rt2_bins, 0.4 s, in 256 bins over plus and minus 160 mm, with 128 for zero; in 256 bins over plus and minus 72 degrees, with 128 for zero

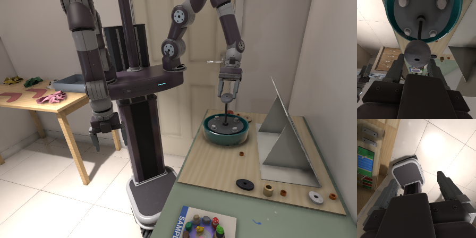R 346 -238 935, 0 0 -100, -17 -98 0, 94. L 375 292 1024, 31 -43 -85, 81 59 0, 57. Base. Camera 1044 -270 1367, -80 37 -47, 45 89 -6

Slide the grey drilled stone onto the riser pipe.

0 128 128 128 128 128 128 0 128 127 110 128 128 128 128 128 128 128
